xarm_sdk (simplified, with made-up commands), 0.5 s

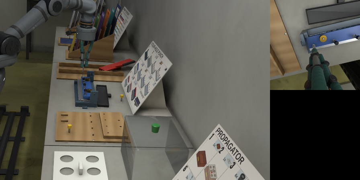R 514 438 121, 0 0 -100, 50 -86 0, 12. Base. Camera 392 -1521 742, 19 92 -35, 98 -16 12
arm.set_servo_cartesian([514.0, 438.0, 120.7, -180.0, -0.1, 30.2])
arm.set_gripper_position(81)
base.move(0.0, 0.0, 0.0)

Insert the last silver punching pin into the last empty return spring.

arm.set_servo_cartesian([515.3, 437.4, 101.8, -179.9, -0.1, 29.7])
arm.set_gripper_position(19)
